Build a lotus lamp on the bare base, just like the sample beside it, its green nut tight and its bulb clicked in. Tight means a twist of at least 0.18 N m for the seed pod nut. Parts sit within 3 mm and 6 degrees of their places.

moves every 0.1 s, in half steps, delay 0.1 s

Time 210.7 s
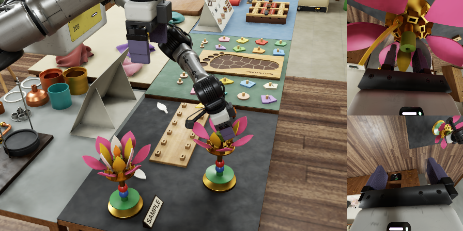C534 R483586436500600500532500595094e410570416 L536693506537593503495499600039e495646583

L480456503500502500500
L468440511502506500500
L459440527508512500500
L450454556516530499500
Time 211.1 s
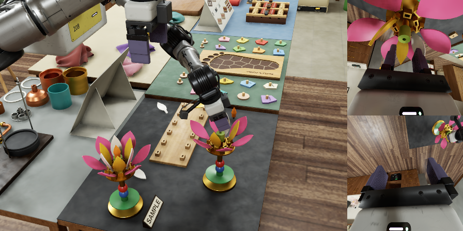C534 R483586436500600500532500595094e410570416 L530682509537593503500497600040e498646588

L443472584526546495500e527502581
L446494604532554495500e531498593
L454506610536558497500e526494599
L464518617538560499500e522490601
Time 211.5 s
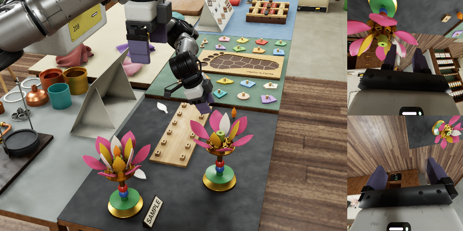C534 R483586436500600500532500595094e410570416 L518679530542590508536475590040e503646607

L472526617538560499500e520482603
L480532617538558499500e516476601
L486536618540558499500e513470599
L494540618540556501500e511466594
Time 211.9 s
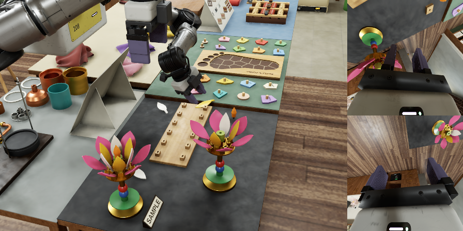C534 R483586436500600500532500595094e410570416 L513685555548587513569454556040e507641629

L502542616542556503500
L508544614542554503500
L512546612542554503500
L518550611542552503500e496460570
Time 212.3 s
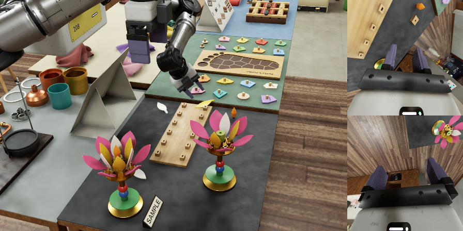C534 R483586436500600500532500595094e410570416 L514695580553583518584445507040e507633648

L524550607544552506500e496460560
L528552605544552506500e494464554
L532554605546550508500
L536554601546550508500
